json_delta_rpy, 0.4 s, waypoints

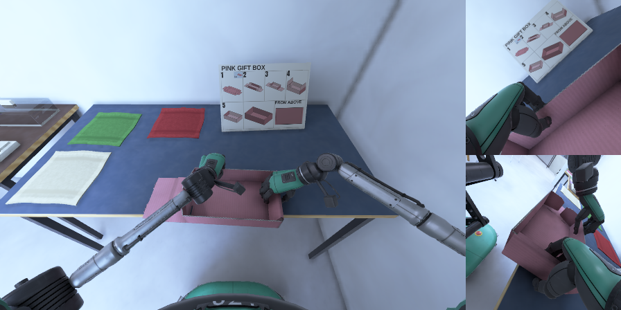R 399 -145 25, 0 5 -100, 4 100 5, 35, tips 15 23 124, 21 73 125, 4 73 125, -13 71 121, -27 72 109. L 499 46 54, 34 -5 -94, -93 17 -34, 0, tips 15 -36 124, 22 -50 126, 5 -49 122, -13 -48 120, -27 -50 109. Base. Head 0 44. Camera 111 0 575, 67 0 -74, 0 -100 0

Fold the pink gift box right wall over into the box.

{"right": {"position": {"x": -12.8, "y": -0.9, "z": -1.3}, "grip": 0.29, "thumb": {"thumb_x": 0.0, "thumb_y": 5.0, "thumb_z": 0.0}, "index": {"index_x": 0.0, "index_y": 1.0, "index_z": 0.0}, "middle": {"middle_x": 0.0, "middle_y": -5.4, "middle_z": 0.0}, "ring": {"ring_x": 0.0, "ring_y": 0.1, "ring_z": 0.7}, "little": {"little_x": 0.0, "little_y": -5.0, "little_z": 0.0}}, "left": {"position": {"x": 0.2, "y": 0.0, "z": -0.7}, "rotation": {"roll": 0.1, "pitch": -0.4, "yaw": 0.1}, "thumb": {"thumb_x": 1.0, "thumb_y": -13.9, "thumb_z": -4.3}, "index": {"index_x": -1.6, "index_y": 9.4, "index_z": -3.7}, "middle": {"middle_x": 0.0, "middle_y": 5.1, "middle_z": -3.1}, "ring": {"ring_x": 0.6, "ring_y": 2.7, "ring_z": -1.4}, "little": {"little_x": -0.1, "little_y": 0.5, "little_z": 0.4}}, "base": {"forward": 0.1, "left": 0.1, "turn_left": 0.0}, "head": {"pan": 0.2, "tilt": -0.1}}
